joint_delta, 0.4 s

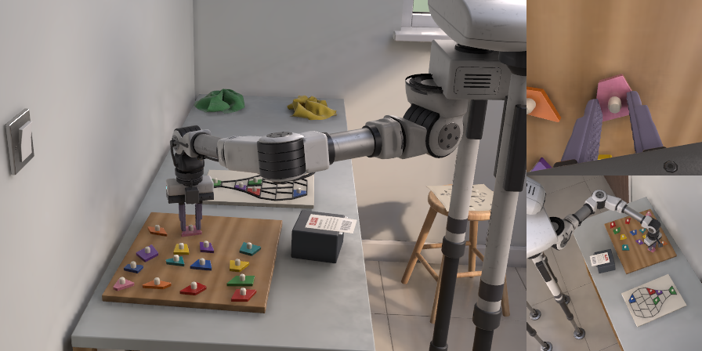R joints -31 89 101 89 91 79 17, 785 -123 38, 0 0 -100, -96 -26 0, 26. Torso joints 614. Base. Camera 579 1520 851, 2 -92 -38, -100 -2 2

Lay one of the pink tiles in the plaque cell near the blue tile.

R500499501500500500500480 B500500500
